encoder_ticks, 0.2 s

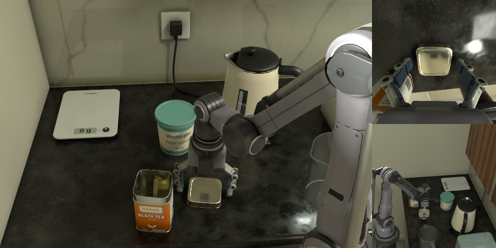R joints 14 9 144 0 90 -138, 311 -77 17, 1 0 -100, -83 -56 0, 100. Camera -45 426 714, 49 -60 -63, -77 -64 1
2205,2155,3689,2047,3068,481,100

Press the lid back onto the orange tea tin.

2205,2155,3689,2047,3068,475,60
